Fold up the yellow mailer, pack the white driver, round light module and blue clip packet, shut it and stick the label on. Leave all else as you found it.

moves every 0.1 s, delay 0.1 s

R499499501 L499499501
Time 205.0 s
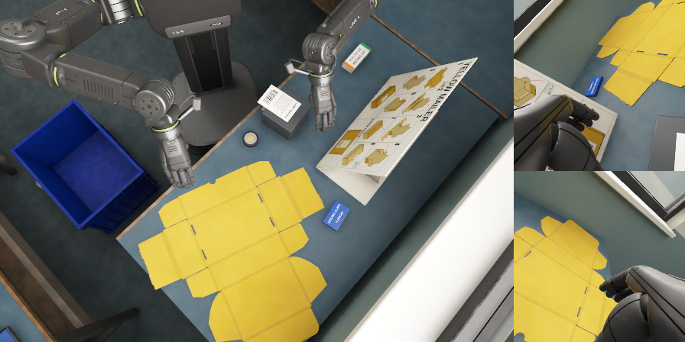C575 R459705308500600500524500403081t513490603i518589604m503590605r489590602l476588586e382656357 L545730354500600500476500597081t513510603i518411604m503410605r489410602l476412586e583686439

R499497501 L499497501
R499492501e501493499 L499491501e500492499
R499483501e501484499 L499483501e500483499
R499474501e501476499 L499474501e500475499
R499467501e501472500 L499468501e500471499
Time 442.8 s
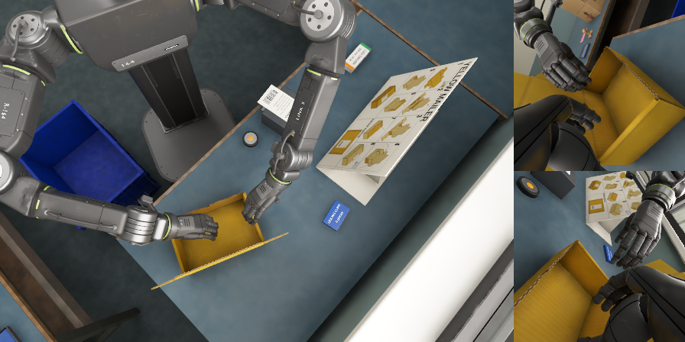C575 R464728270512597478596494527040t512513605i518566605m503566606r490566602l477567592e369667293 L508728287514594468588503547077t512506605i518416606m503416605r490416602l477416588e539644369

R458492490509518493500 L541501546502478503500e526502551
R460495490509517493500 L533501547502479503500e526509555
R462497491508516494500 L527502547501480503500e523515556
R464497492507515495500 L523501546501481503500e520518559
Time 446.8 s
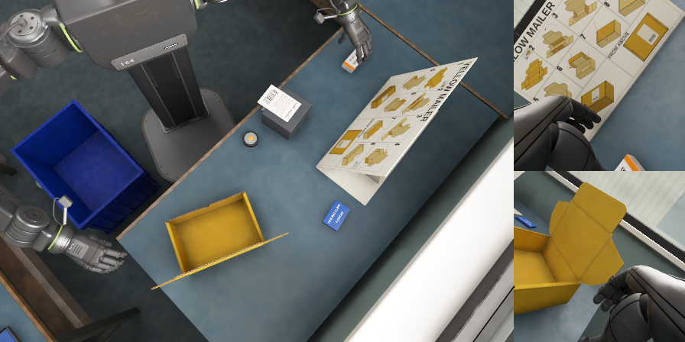C575 R413721258533594498580471447040t512513605i518566605m503566606r490566602l477567592e326667316 L577733410509599505433502575078t512506605i518416606m503415605r490415602l477416587e503706472

L527540517e508499497
L516527508e507496500
Le503497501
L501501503e500499501
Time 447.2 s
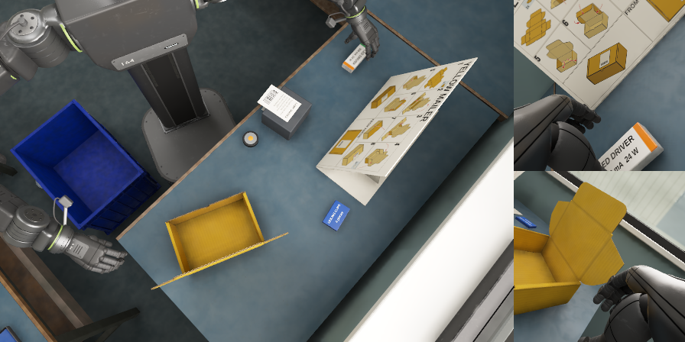C575 R414721257533595498580471447040t512513605i518566605m503566606r490566602l477567592e326667316 L586745418505600507424499565078t512506605i518416606m503415605r490415602l477416587e505707471

L500499502e500500501
Le500500500
Le498506496
hold
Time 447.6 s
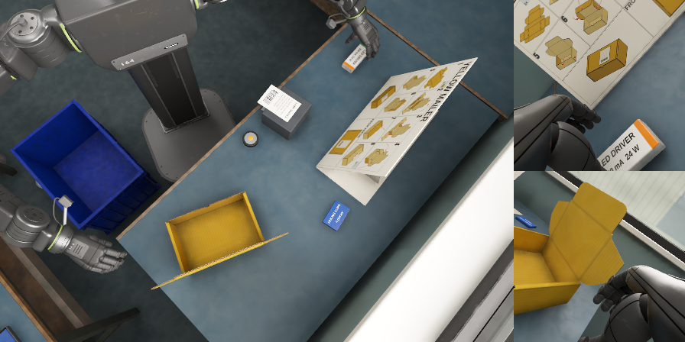C575 R413721257533595498580471447040t512513605i518566605m503566606r490566602l477567592e326667316 L587745419506600508424500565078t512506605i518416606m503415605r490415602l477416587e505707471

L500502501t500498500i500502500m500503500r500502500l500499499
L501516501500499500500t500496500i500504500m500505500r500504500l499500500e499502499
L502530501t500496500r500504500e499502499
L502533501t500497500i500503500m500505500r500505500l500503502e499502499
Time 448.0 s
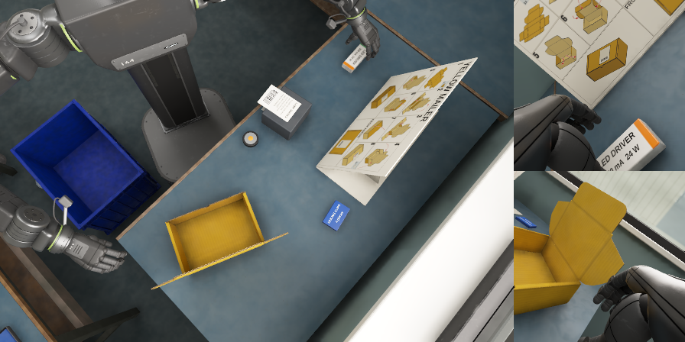C575 R413721257533595498580471447040t512513605i518566605m503566606r490566602l477567592e326667316 L587747419506600508424500565073t512504605i518418606m503418605r490417602l477415587e504708470

L500526501t500497500i500503500m500505500r500505500l500500501e499502499
L499514501t500497500i500503500m500505500r500505500e499501500
Lt500497500i500503500m500505500r500505500l500504502e499501500
Lt500497500i500503500m500505500r500505500l500505502
